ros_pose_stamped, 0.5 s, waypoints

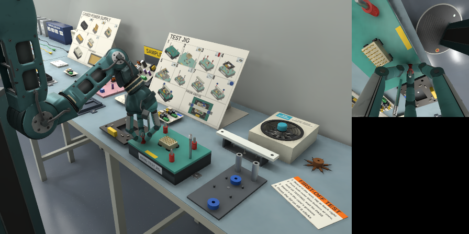R 291 168 72, 0 0 -100, -97 24 0, 10, tips 0 -13 151, 11 7 152, -12 7 152. Base. Camera 427 -644 567, -4 88 -46, 100 4 -1
pose: {position: {x: 0.2910, y: 0.1683, z: 0.0724}, orientation: {x: 0.616, y: -0.788, z: 0.000, w: 0.003}}
gripper: {position: 0.0100}
thumb: {thumb_x: 0.0000, thumb_y: -0.0133, thumb_z: 0.1513}
index: {index_x: 0.0113, index_y: 0.0065, index_z: 0.1516}
middle: {middle_x: -0.0118, middle_y: 0.0068, middle_z: 0.1515}
base: {forward: 0.0000, left: 0.0000, turn_left: 0.000}

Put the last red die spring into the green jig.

pose: {position: {x: 0.2912, y: 0.1683, z: 0.0753}, orientation: {x: 0.616, y: -0.788, z: 0.000, w: 0.003}}
gripper: {position: 0.0142}
thumb: {thumb_x: 0.0000, thumb_y: -0.0163, thumb_z: 0.1518}
index: {index_x: 0.0134, index_y: 0.0082, index_z: 0.1521}
middle: {middle_x: -0.0136, middle_y: 0.0083, middle_z: 0.1519}
